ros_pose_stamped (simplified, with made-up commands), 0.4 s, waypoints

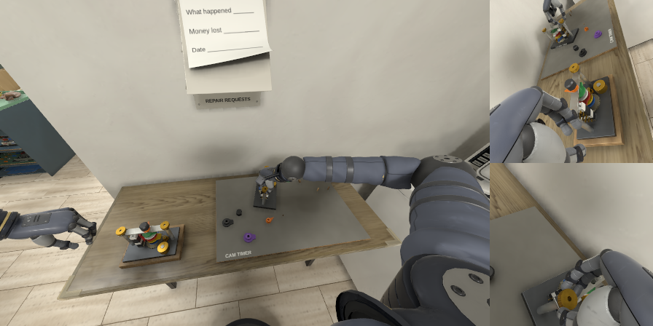R 518 -266 987, -1 1 -100, 100 8 -1, 20, tips 15 30 124, 24 65 125, 6 65 125, -10 43 56, -22 42 51. L 483 329 1044, 1 -7 -100, -20 98 -7, 18, tips 15 -30 124, 24 -63 126, 6 -63 125, -10 -40 66, -21 -39 60. Base. Camera 130 -29 1509, 71 -27 -65, -35 -94 0
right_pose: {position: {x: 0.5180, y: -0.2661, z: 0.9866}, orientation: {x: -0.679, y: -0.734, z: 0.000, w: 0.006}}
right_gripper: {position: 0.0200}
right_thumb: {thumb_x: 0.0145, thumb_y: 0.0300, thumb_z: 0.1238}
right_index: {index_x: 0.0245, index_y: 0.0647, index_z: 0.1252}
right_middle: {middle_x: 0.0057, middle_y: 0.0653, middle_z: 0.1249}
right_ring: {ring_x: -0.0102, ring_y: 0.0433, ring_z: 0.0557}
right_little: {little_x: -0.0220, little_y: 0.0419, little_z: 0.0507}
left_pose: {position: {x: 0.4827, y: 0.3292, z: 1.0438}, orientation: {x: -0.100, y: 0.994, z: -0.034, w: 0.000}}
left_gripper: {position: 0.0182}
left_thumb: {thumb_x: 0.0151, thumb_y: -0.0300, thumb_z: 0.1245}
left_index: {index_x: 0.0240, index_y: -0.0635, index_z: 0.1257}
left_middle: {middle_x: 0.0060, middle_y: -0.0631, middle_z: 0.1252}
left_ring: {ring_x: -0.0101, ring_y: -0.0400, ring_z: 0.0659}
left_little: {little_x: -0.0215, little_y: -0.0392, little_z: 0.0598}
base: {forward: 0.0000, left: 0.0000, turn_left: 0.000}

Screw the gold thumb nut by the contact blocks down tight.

right_pose: {position: {x: 0.5185, y: -0.2657, z: 0.9855}, orientation: {x: -0.913, y: -0.409, z: 0.002, w: 0.007}}
right_gripper: {position: 0.0051}
right_thumb: {thumb_x: 0.0165, thumb_y: 0.0414, thumb_z: 0.1208}
right_index: {index_x: 0.0229, index_y: 0.0573, index_z: 0.1230}
right_middle: {middle_x: 0.0056, middle_y: 0.0597, middle_z: 0.1230}
right_ring: {ring_x: -0.0103, ring_y: 0.0435, ring_z: 0.0554}
right_little: {little_x: -0.0215, little_y: 0.0417, little_z: 0.0511}
left_pose: {position: {x: 0.4825, y: 0.3293, z: 1.0441}, orientation: {x: -0.100, y: 0.994, z: -0.034, w: 0.000}}
left_gripper: {position: 0.0183}
left_thumb: {thumb_x: 0.0152, thumb_y: -0.0300, thumb_z: 0.1245}
left_index: {index_x: 0.0240, index_y: -0.0638, index_z: 0.1257}
left_middle: {middle_x: 0.0060, middle_y: -0.0637, middle_z: 0.1252}
left_ring: {ring_x: -0.0101, ring_y: -0.0401, ring_z: 0.0660}
left_little: {little_x: -0.0213, little_y: -0.0392, little_z: 0.0598}
base: {forward: -0.0001, left: 0.0000, turn_left: 0.000}
